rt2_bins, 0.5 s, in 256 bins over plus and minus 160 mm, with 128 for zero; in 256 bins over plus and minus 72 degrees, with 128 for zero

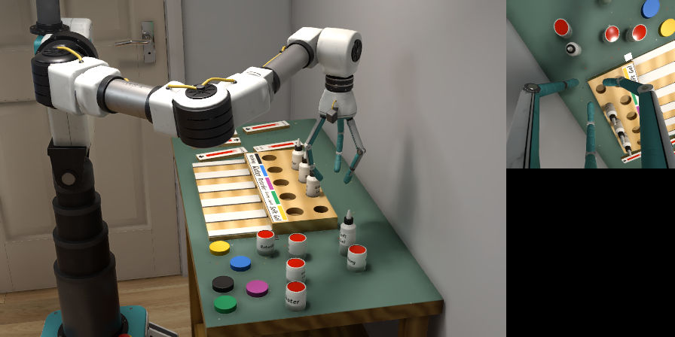R 624 -237 154, 0 0 -100, -63 77 0, 54, tips 0 -33 200, 29 17 200, -28 17 199. Base. Camera 315 -1632 842, 8 90 -43, 100 -9 -1

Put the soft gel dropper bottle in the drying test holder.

0 138 70 116 128 128 141 177 128 128 128 128 128 128 128 128 128 128 128 128
